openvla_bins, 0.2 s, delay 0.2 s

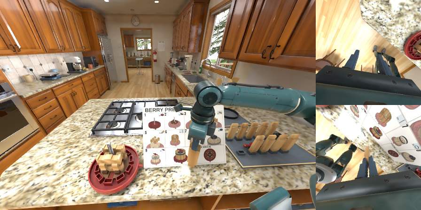R 138 152 391, 2 88 47, 47 -42 77, 6. L -512 174 215, -1 89 46, 89 -20 40, 52. Base. Camera 526, 0 -88 -48

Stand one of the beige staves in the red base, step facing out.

86 134 118 129 150 140 0 128 128 128 128 128 128 121 128 128 128
